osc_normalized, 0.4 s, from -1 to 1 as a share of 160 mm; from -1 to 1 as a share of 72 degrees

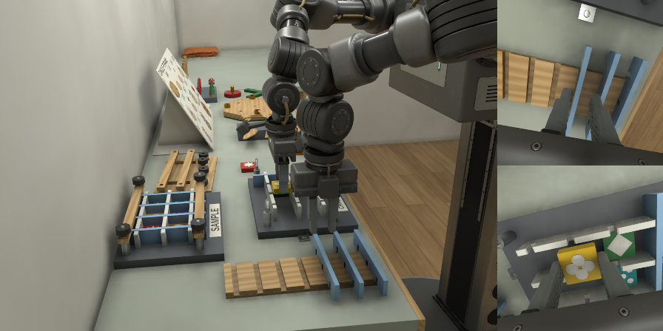R 505 94 833, 0 0 -100, -9 -100 0, 43. L 485 330 851, 0 0 -100, -100 7 0, 24. Base. Camera 735 1076 1304, -14 -91 -39, -98 17 -4

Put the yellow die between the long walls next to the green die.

[0.001, -0.005, -0.062, 0.000, 0.000, 0.000, 0.39, 0.000, 0.000, 0.000, 0.000, 0.000, 0.000, 0.57, 0.000, 0.000, 0.000]
